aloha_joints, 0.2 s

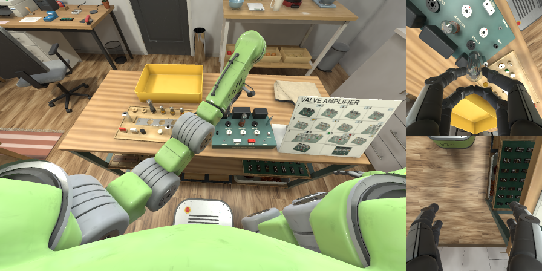R joints 71 -15 83 48 114 155 41, 217 -595 868, 0 0 -100, 100 3 0, 126, tips 18 -74 147, 18 74 147, -18 74 147, -18 -74 147. L joints -35 41 49 29 94 164 92, 572 -91 994, 11 14 -98, -73 68 1, 22, tips 19 18 146, 18 -20 146, -18 -5 141, -18 5 141. Torso joints 627. Base. Camera 101 -1 1459, 52 2 -86, 4 -100 0
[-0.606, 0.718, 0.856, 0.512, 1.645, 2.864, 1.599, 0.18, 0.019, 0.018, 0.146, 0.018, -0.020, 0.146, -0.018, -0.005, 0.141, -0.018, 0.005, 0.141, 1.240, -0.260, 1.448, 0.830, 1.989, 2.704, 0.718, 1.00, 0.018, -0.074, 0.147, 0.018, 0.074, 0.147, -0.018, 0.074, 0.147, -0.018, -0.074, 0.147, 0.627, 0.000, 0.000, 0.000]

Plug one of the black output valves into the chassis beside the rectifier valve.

[-0.629, 0.711, 0.685, 0.678, 1.708, 2.804, 1.683, 0.06, 0.019, -0.014, 0.129, 0.017, 0.025, 0.118, -0.018, 0.023, 0.122, -0.018, -0.023, 0.122, 1.239, -0.262, 1.451, 0.830, 1.988, 2.705, 0.717, 1.00, 0.018, -0.074, 0.147, 0.018, 0.074, 0.147, -0.018, 0.074, 0.147, -0.018, -0.074, 0.147, 0.627, 0.000, 0.000, 0.000]
